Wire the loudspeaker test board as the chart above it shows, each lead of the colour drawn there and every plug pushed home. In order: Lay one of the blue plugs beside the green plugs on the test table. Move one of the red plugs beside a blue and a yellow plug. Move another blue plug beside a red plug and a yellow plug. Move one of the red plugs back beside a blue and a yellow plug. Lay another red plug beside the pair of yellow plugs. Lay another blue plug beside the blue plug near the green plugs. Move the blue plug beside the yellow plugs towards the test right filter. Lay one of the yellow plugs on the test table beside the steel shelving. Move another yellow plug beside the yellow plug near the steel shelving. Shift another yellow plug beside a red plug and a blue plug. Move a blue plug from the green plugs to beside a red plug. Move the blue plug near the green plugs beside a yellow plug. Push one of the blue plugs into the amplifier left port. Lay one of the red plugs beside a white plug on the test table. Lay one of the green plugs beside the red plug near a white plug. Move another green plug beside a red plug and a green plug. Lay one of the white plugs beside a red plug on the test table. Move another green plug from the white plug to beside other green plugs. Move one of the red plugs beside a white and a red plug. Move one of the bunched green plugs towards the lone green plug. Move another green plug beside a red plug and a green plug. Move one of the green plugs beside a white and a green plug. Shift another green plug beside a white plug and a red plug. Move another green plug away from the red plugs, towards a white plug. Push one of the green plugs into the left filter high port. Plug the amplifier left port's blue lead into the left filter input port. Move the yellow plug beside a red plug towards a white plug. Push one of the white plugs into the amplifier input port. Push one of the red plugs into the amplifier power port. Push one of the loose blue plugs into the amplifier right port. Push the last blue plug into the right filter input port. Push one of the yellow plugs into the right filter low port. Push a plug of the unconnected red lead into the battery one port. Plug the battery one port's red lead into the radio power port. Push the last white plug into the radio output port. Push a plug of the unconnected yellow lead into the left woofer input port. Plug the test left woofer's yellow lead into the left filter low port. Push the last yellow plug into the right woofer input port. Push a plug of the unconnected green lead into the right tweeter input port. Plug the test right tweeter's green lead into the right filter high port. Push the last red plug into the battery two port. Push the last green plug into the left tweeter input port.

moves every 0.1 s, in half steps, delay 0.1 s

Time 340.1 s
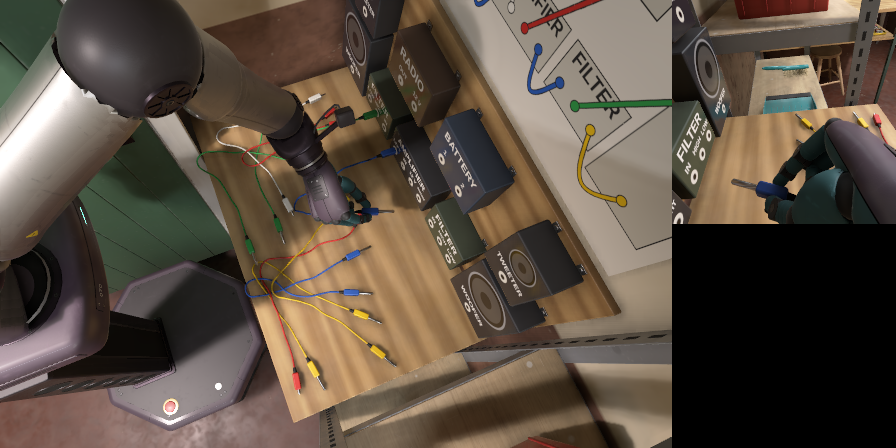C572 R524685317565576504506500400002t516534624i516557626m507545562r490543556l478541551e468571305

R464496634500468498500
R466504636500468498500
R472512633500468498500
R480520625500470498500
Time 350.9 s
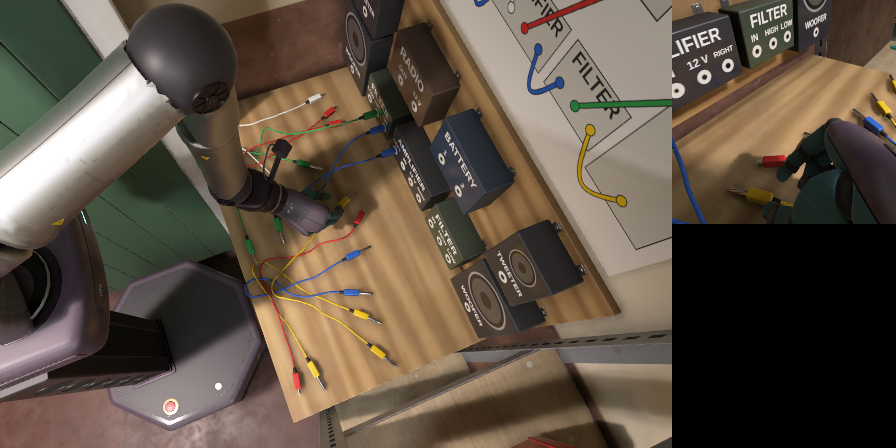C572 R510714329546577545570500429011t515529625i515565625m506543574r490540567l478539560e471589317

R520530514
R514530511
R509528506
R504526503
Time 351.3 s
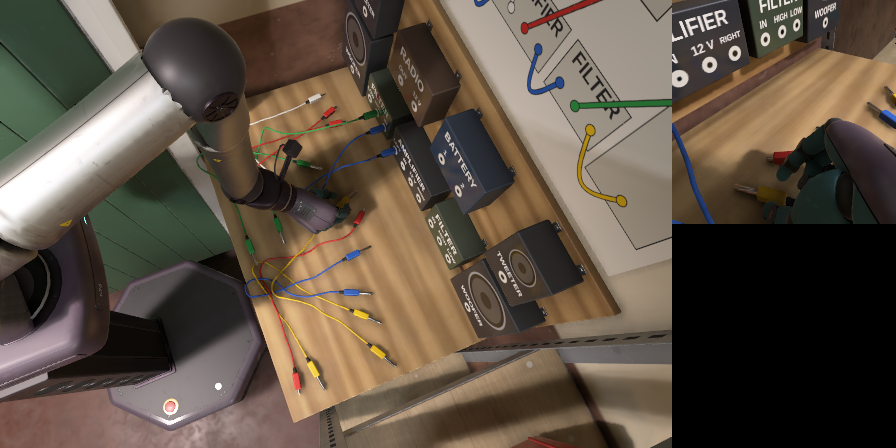C572 R514719331546577545570500429011t515528625i515565625m506543574r490540567l478539560e472594318

R502520500
R500514498
hold
hold
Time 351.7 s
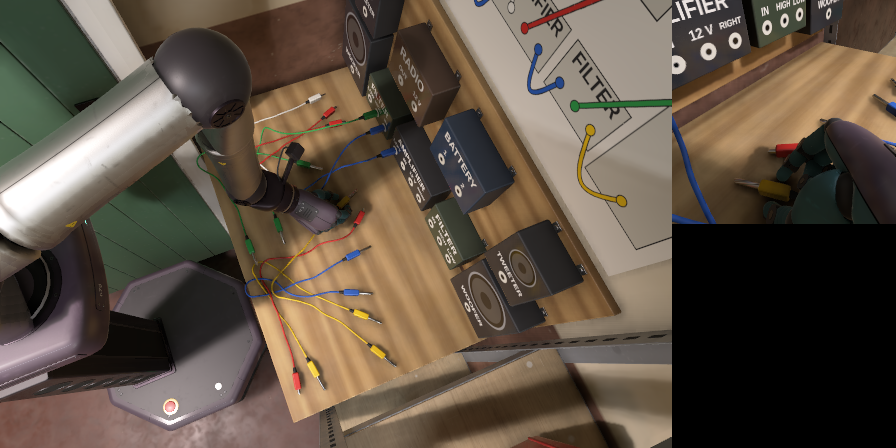C572 R515722332546577545570500429011t515528625i515566625m506543574r490540567l478539560e473598318

Rt499499500
Rt499506500i500495500
hold
Ri500495500
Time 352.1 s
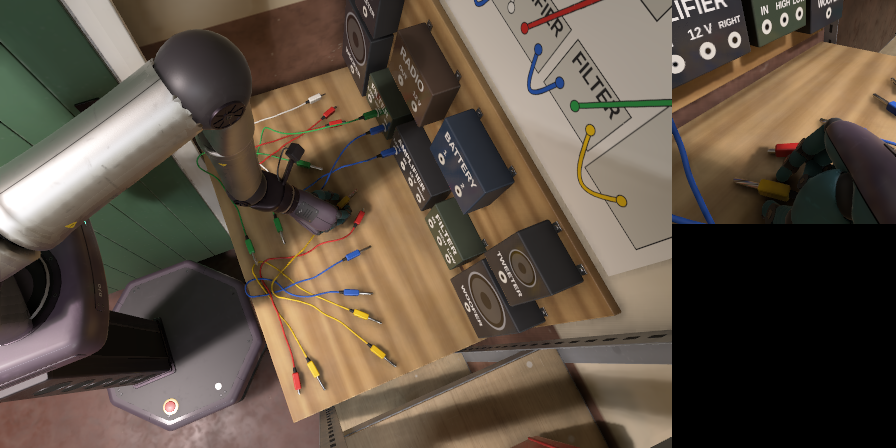C572 R515723332546576546571500429009t516530625i515564626m506543574r490540567l478539560e473598318

Rt498506500i500494500
Rt498506500i500494500
Rt499506499i501493499
Rt499507498i501493498r500500499
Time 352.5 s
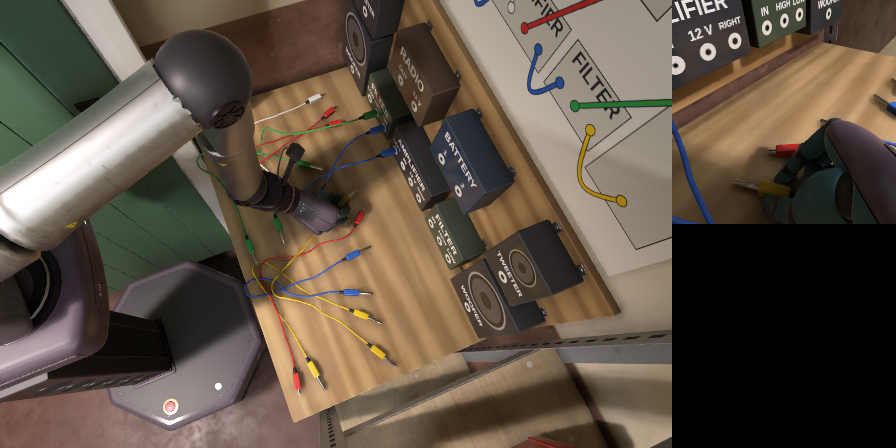C572 R515722332546576545570500429002t516534626i515560626m506543574r490540567l478539560e473598318

Rt500514495i503486495m500500498r500500497l501500498
Rt501522491i504479491m500500497l501500497
Rt501523490i504478490m500500497r500500497
R498500498t500524490i502477490m500500497r500500497l501500497
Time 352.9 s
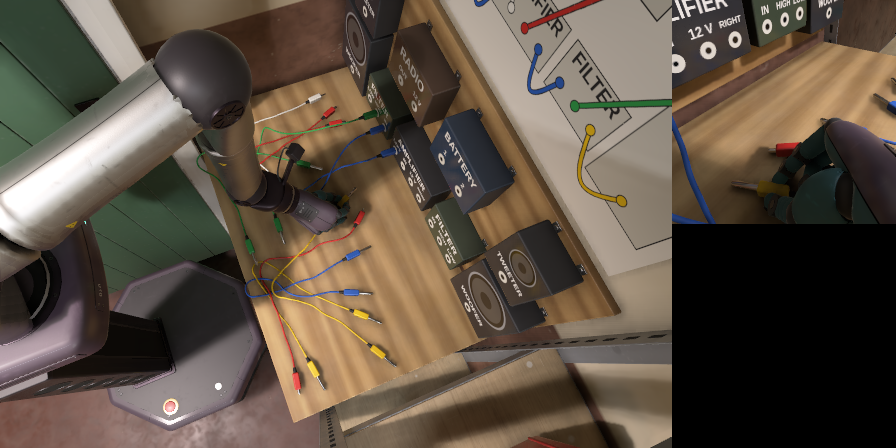C572 R515723332546576545571500429000t517536625i519558626m506543572r490540564l479539558e473598318

R498496498m500500497r500500497
R498492498t501523491m500500497r500500497l500500498
R496480497m500500497r500500497l500500498
R497470495t502516494i498483493m500500497l500500498
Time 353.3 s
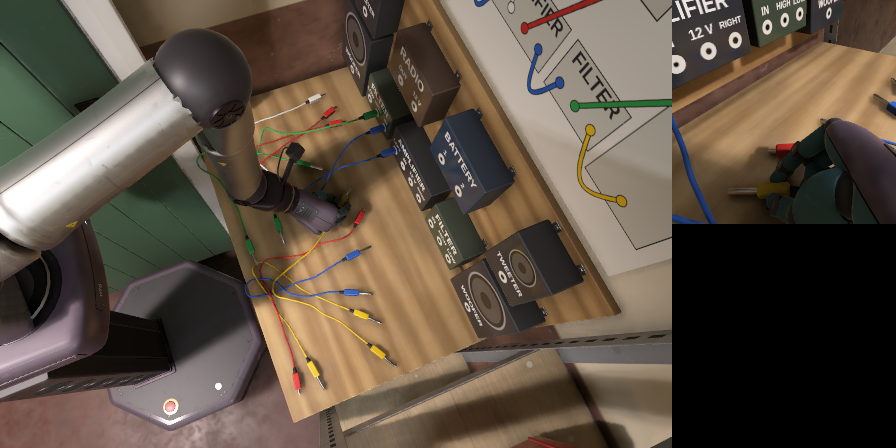C572 R515722332546577545570500429000t514537624i521558626m506543568r490540560l479539555e473598318

R497466495t505511497i497488496m500500497r500501497l500501498
R495470493t506511497m500500497l500501498
R497478495i501489497m500501498
Ri502489496m500501498r499501499l500501499
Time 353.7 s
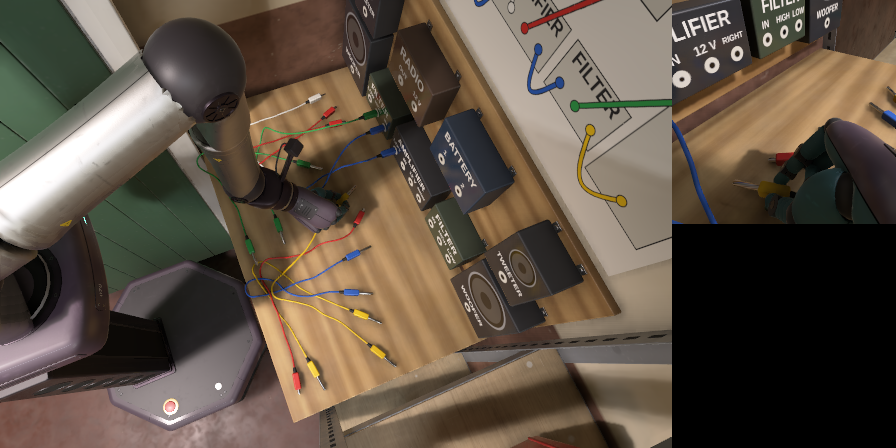C572 R514718331546577545570500429000t517535625i516558626m506544564r490541557l479540552e472594318

hold
hold
Rt500512496r500502499l500501499
hold
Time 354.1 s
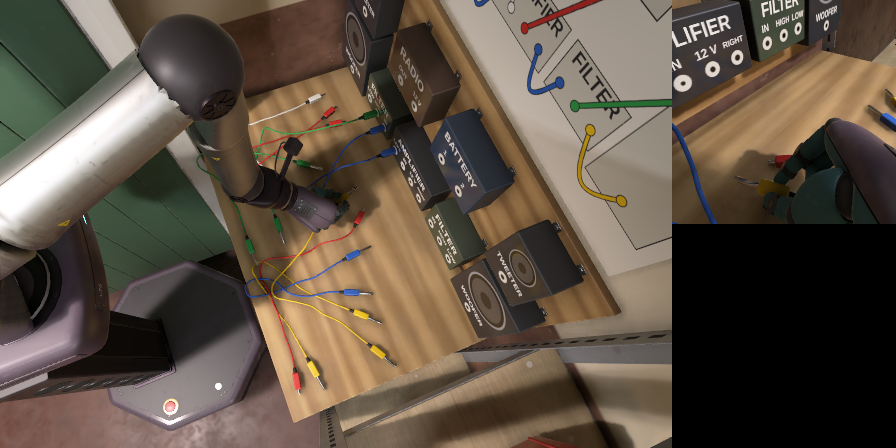C572 R514717331546577545570500429001t518536625i516559626m506545563r490541557l478541552e472592317

R498496498500498500500
R495484497500496500500
R489466494500490500500
R476442489500480500500
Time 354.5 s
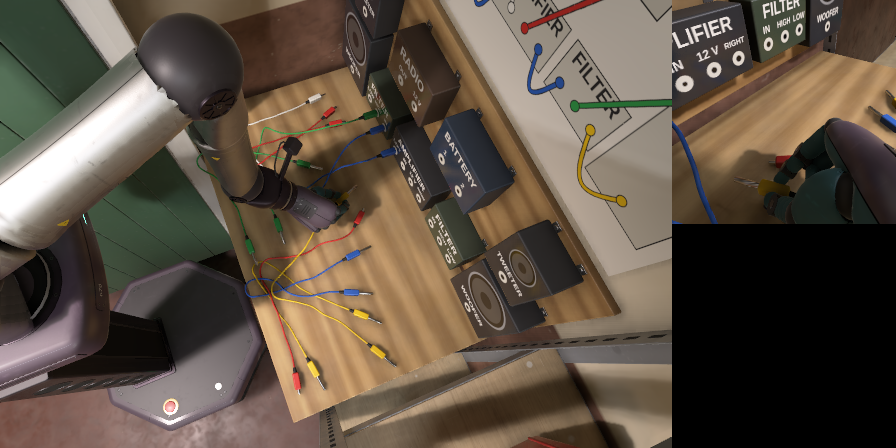C572 R514716331545577546571500430001t518536625i516559626m506545563r490543556l478542551e472592317

R462424486500468500500
R446420483500460500500
R436426485502454500500
R426438485502450500500t500513496i502485495
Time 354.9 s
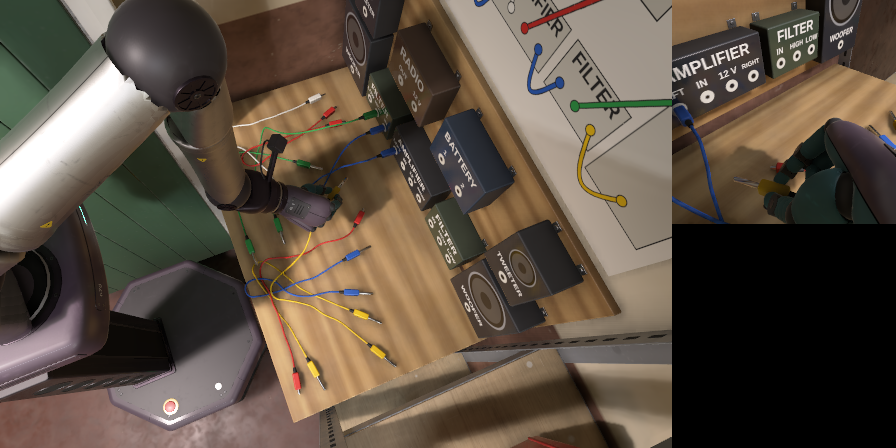C572 R508705330537577552582500442001t518536625i516559626m506545563r490543556l478542551e470582313

R421448486502448500500t500515495i502483494
R418458489500448500500t500517494i503481493
R416466491500448500500t501520493i504480492
R416476493500448500500t501522492i504478491m500501500
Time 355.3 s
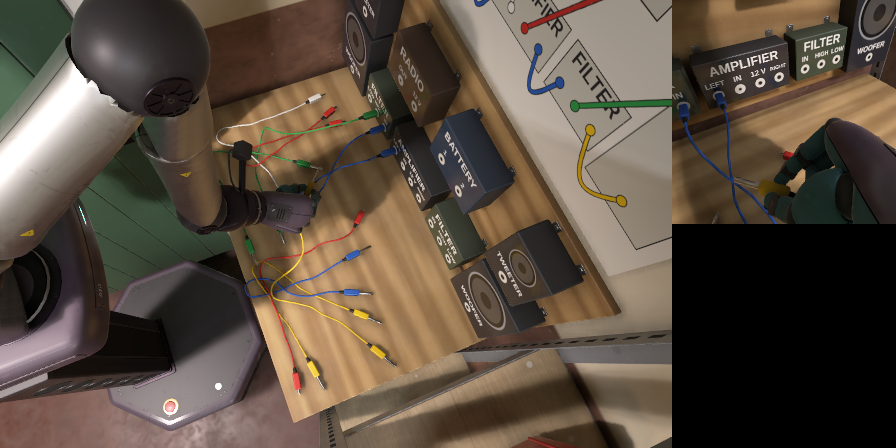C572 R496697328522577560594500467000t517536625i516558626m506544563r490543556l478542551e469573307

R420482494502448500500t501523491i503477490
R421492496502448500500i502476489
R423500498502448502500t503522491i500476489
R418512503502448502500
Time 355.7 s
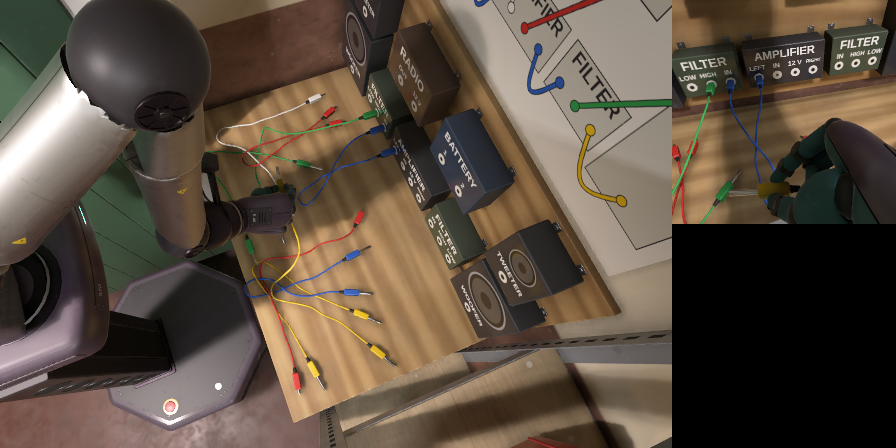C572 R483694328504577564600500494000t514537624i517558626m506545563r490543556l478542551e470572303

R417526505500450500500t506519493i503480492
R414548511500454500500t506522492i504478491
R417572518500458500500t504515495i503484494
R434594525502466500500t501511496i502489496
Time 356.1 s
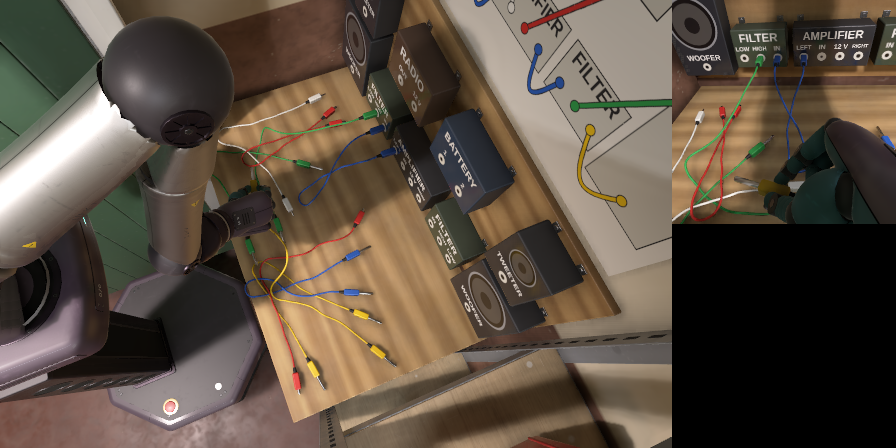C572 R469699329487577562598500520000t518536625i516558626m507545563r490543556l478542551e473577303

R455608531502476500500e528630543
R481606531502486500500e519618537
R498594528500492500500
R507568518t500512496i502487496
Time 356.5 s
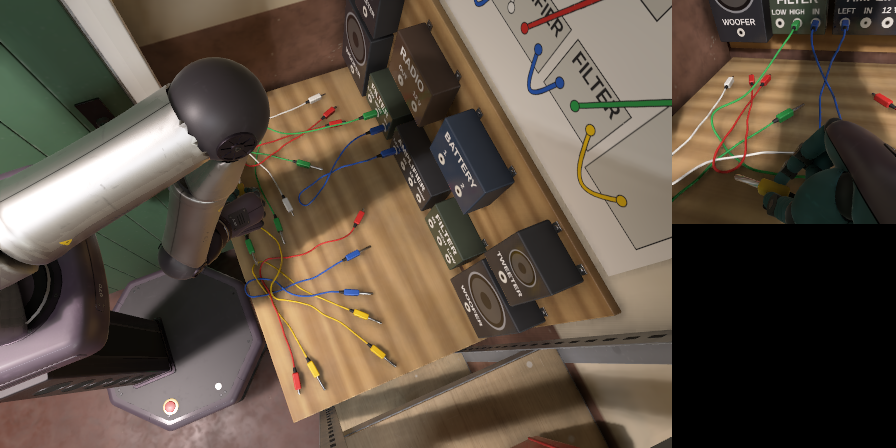C572 R462715334479576561594500533001t518536625i516558626m507545563r490543556l478542551e478596309

R506542509t500510497i502489497
R502522502t500503499i501496499
Rt500499500i500501500
Rt500497500i499503500
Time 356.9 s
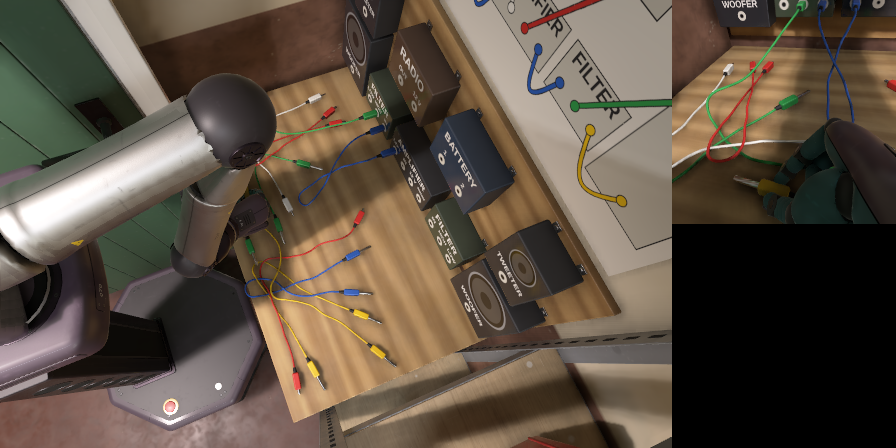C572 R463722336478577560594500534002t518535625i516559626m507545563r490543556l478542551e479605310

Rt500495500i499505500
Rt499492499i499509499m500498504r500498504l500498503
Rt498494499i499510499m500499504r500499503l500499503
Rt498497500m500500506r500498507l501498505
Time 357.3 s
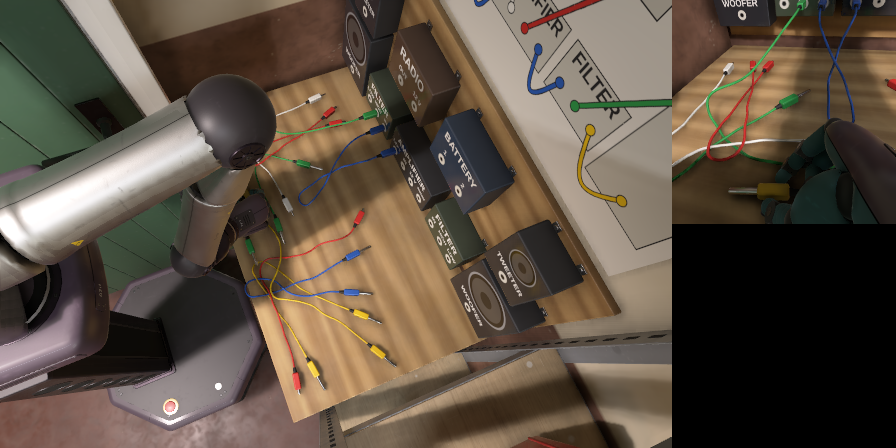C572 R463723336478577560594500534010t518528624i516563625m507544565r490542558l478541552e479605311

R500498498t498500500i499506500m500500503l501499502
R500490498m500498505r500500504l500500502
R500480498t499506499i500498500m500499505r500500503l501499504
R499458494t500513497i502488498m500500502r500500499l501500501
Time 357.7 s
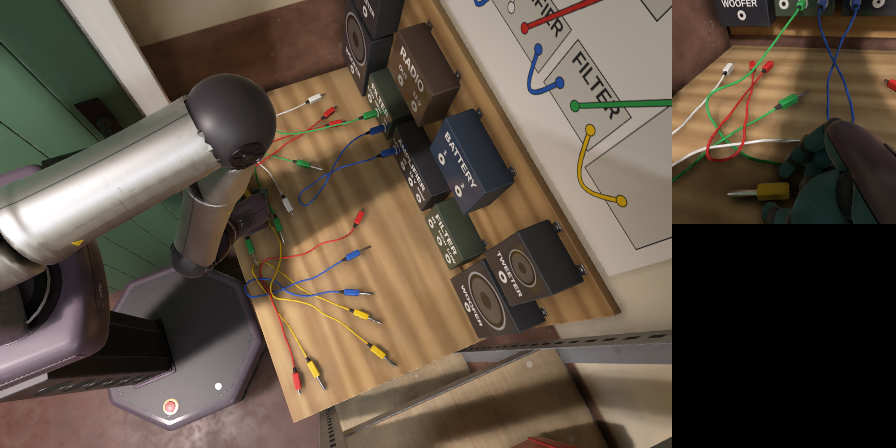C572 R463722336478577560594500534014t516527624i515571625m507543570r490541564l478540556e479605311

R500440488t501519494i503481495m500500497r500500497l501500498
R503434484t500497501i500501501m500501502r500500502l500500502
R503440484t499489503i498507503m500500502r500500502l500500502
R502460488i498509503m499501503l500500502
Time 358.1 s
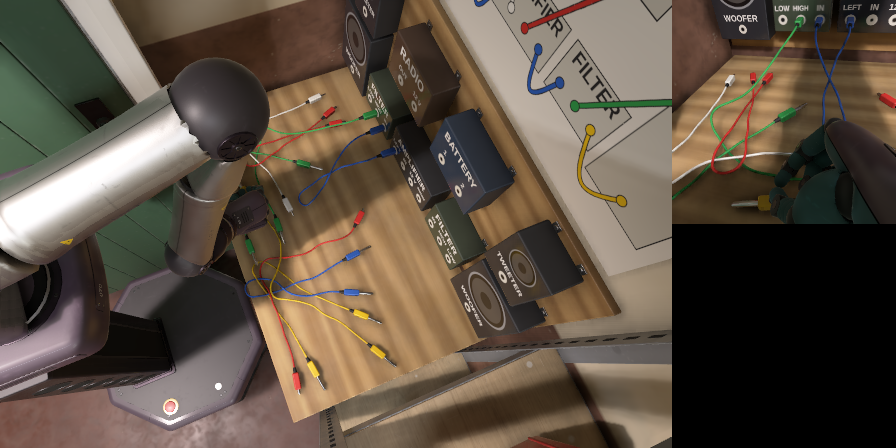C572 R463714335478577560594500534000t516537622i516561624m507543572r490540564l479539558e478597309

Rm499500502r500500501l500500501
hold
Rt500499500m500500501
hold
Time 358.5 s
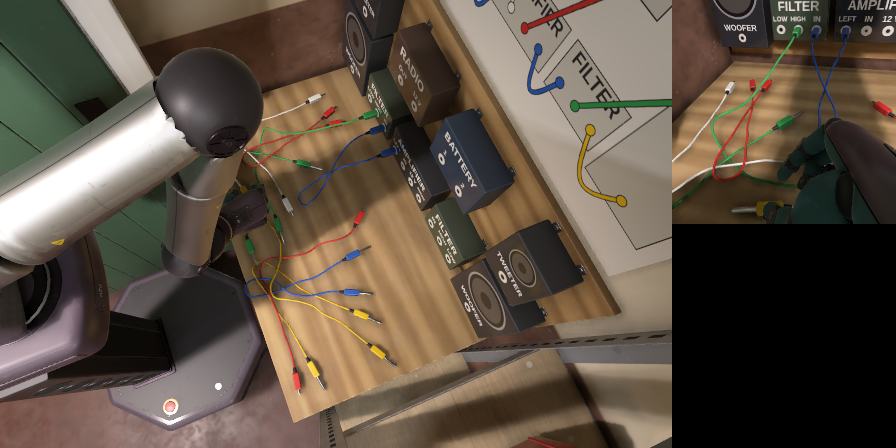C572 R464710334478577560594500534012t515528624i515566625m506543574r490540566l479539559e477592308

hold
R500486498
R500470498
R500442498e476434495
R498418498e463406490
R503398495502504498500e451386480
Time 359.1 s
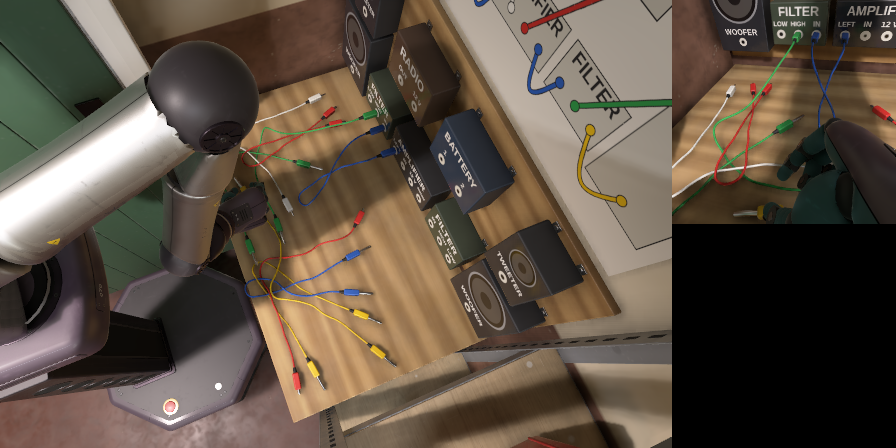C572 R464707334478577560594500534012t515528624i515566625m506543574r490540566l479539559e476588307

R511392488503508496500
R526404475504514493500
R542426466506522489500
R558454457509530486500
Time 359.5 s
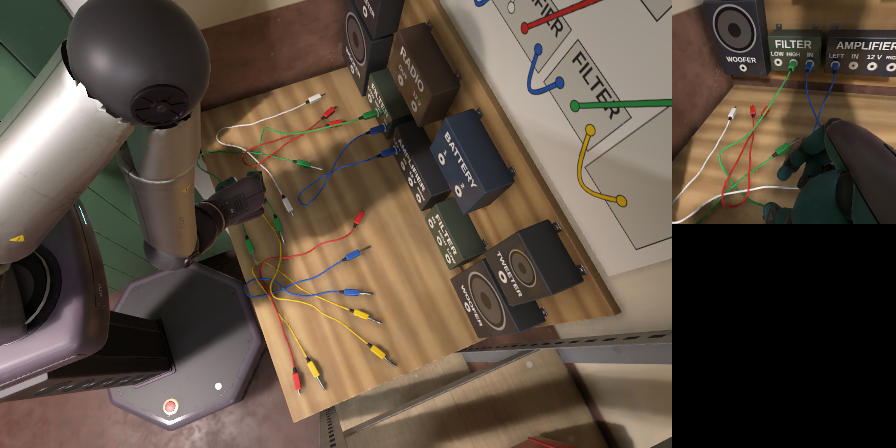C572 R466691332481577562595499531012t515528624i515566625m506543574r490540566l479539559e468570303

R570474459514534482500
R572490480516532481500
R565496509520528482500
R554502554521522486500
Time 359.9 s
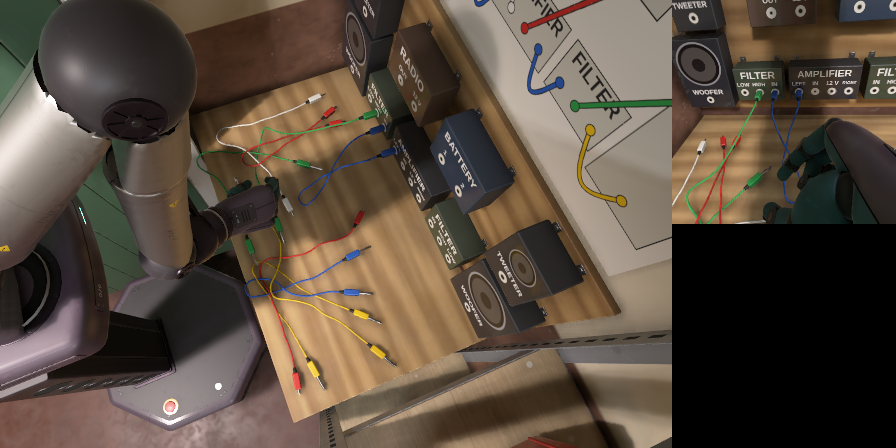C572 R476685327498574568598489514012t515528624i515566625m506543574r490540566l479539559e469568298

R543506590522520490500
R531516617517522497500e496536560
R524528630511526504500e485532571
R520542633503530513500
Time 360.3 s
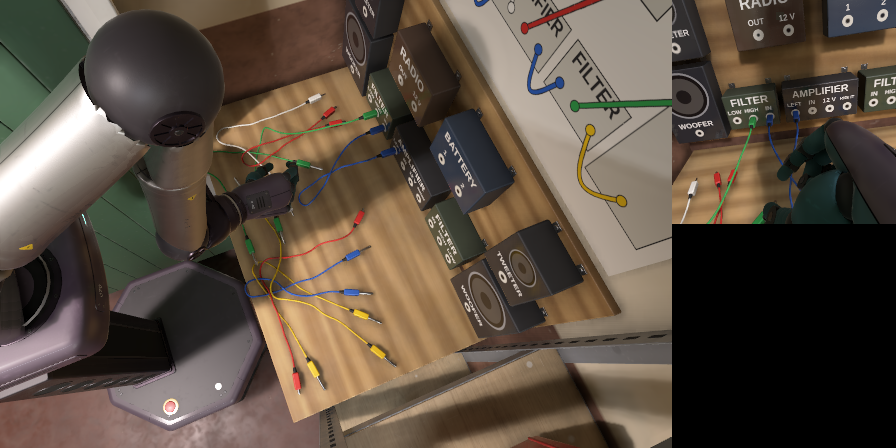C572 R485686338511565575598482501012t515528624i515566625m506543574r490540566l479539559e472575302

R518554632497532516500
R514560631492534519500
R512564631488534520500
R509564633488538520500
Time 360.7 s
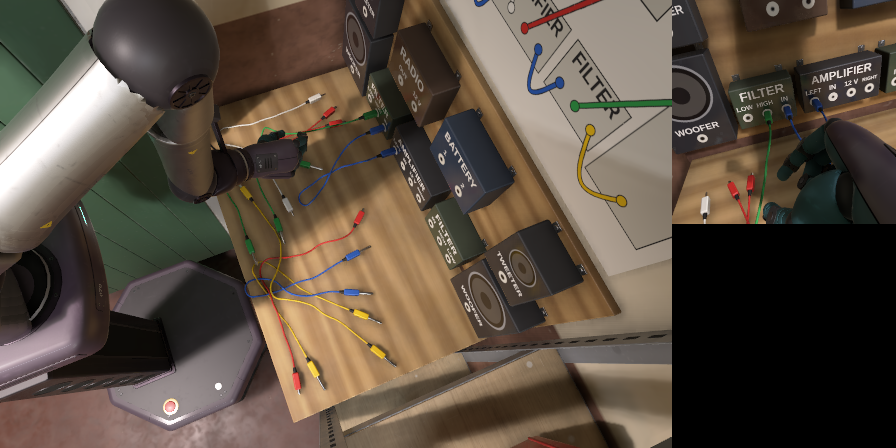C572 R489694359518566573598489485012t515528624i515566625m506543574r490540566l479539559e468580314

R506562630488540518500
R504558619489540516500
R501550604489536514500
R500538580492530511500
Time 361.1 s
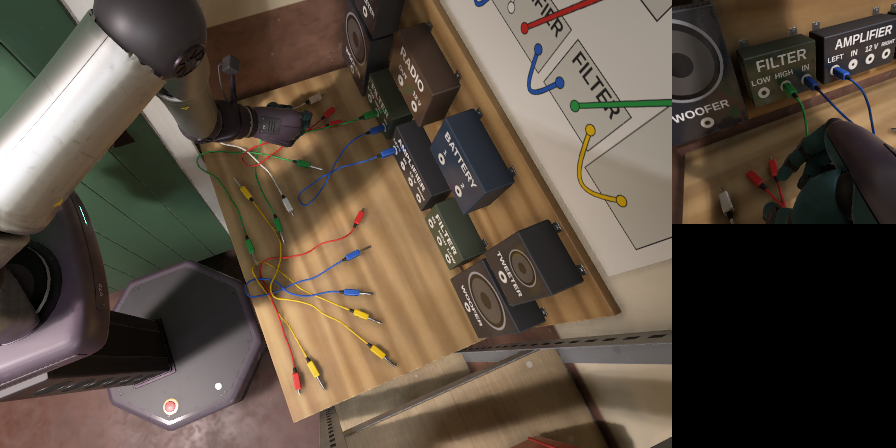C572 R491704379526573564594497466012t515528624i515566625m506544574r490540566l479539559e462587326

R501526555494522509500
R500516531
hold
hold
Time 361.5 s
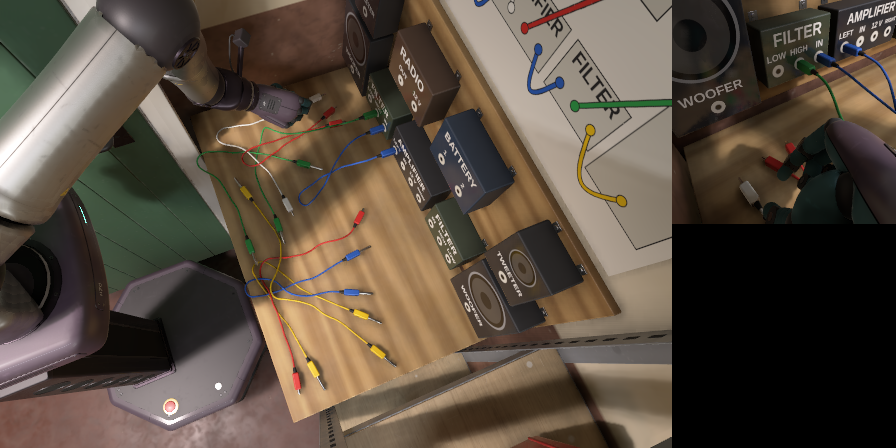C572 R491710390530577557588500453012t515528624i515566625m506543574r490540566l479539559e459594333

hold
hold
R505504503t500498500i500502500
R514510511t500497500i500503500
R526524524
